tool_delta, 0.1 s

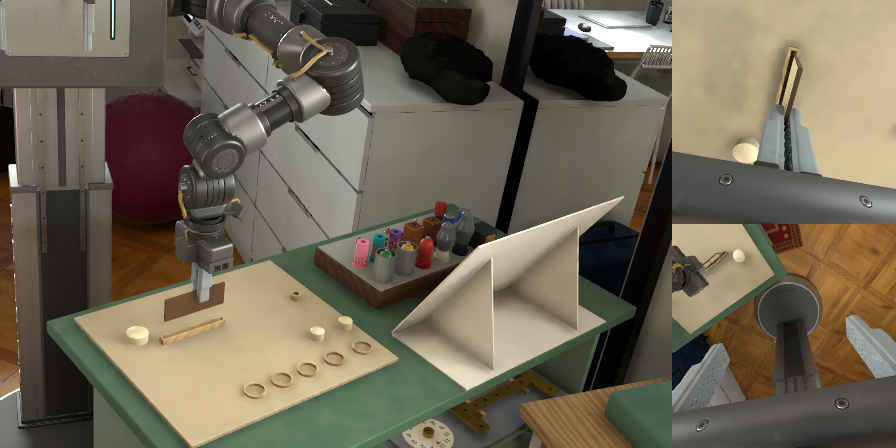R -385 416 1298, 0 100 0, -94 0 -34, 110. L -133 836 1308, 0 100 0, 65 0 -76, 3. Base. Camera 925, 6 46 89, 99 -12 0

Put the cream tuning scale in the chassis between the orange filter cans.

R500500500 L501500497500500500497 B500500500
